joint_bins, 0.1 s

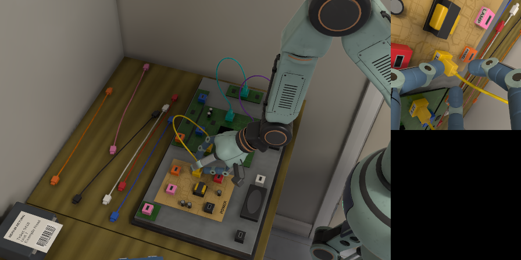R joints -9 32 139 0 -39 9, 467 81 903, 67 12 -73, 74 -6 67, 31, tips 0 -23 147, 21 12 147, -20 12 147. Torso joints 306. Base. Camera 246 785 1907, 21 -61 -76, -95 -33 0

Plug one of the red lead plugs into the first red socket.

129 116 135 127 130 126 56 128 128 128 128 128 128 128 128 128 128 128 128 128
